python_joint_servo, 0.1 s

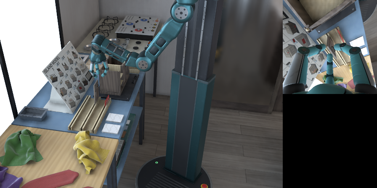R joints 69 25 90 -33 -91 -130, 194 -454 193, 0 1 -100, 59 81 0, 28, tips 0 -23 152, 20 11 152, -19 11 153. Torso joints 845. Base. Camera 1406 690 1120, -69 -48 -54, -58 82 1
arm.servo_j([1.196, 0.437, 1.570, -0.575, -1.589, -2.274])
arm.gripper.move(0.028)
arm.move_thumb(0.000, -0.023, 0.152)
arm.move_index(0.020, 0.011, 0.152)
arm.move_middle(-0.019, 0.011, 0.153)
torso.move(0.845)
base.move(0.000, 0.000, 0.000)

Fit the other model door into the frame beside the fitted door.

arm.servo_j([1.135, 0.462, 1.504, -0.593, -1.575, -2.205])
arm.move_index(0.020, 0.012, 0.152)
